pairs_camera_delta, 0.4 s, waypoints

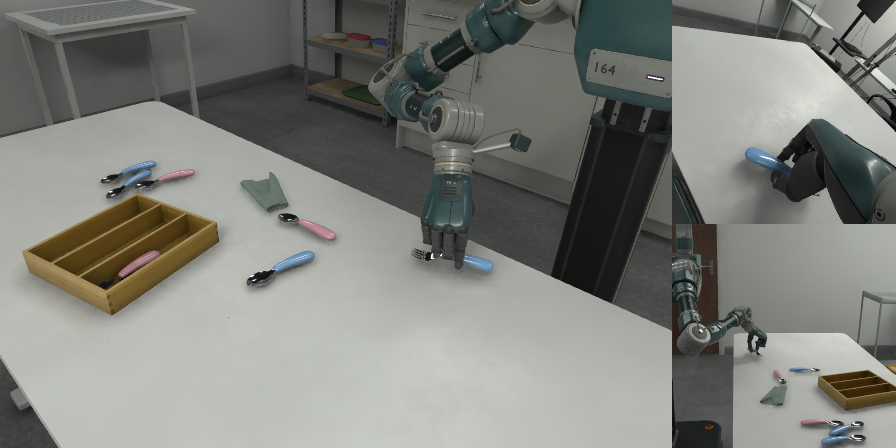R 203 56 872, 13 84 53, -30 54 -79, 8, tips 16 27 123, 16 55 127, 6 44 74, -10 40 67, -22 39 60. Camera 535, 1 -85 -52

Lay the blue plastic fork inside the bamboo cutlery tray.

position x=-22 y=-35 z=-19 rotation rx=+0.0 ry=+0.5 rz=+0.2 grip=-8 thumb thumb_x=+1 thumb_y=+5 thumb_z=-1 index index_x=+0 index_y=-5 index_z=-1 middle middle_x=+0 middle_y=+0 middle_z=+1 ring ring_x=+0 ring_y=+0 ring_z=+0 little little_x=+0 little_y=+0 little_z=+0
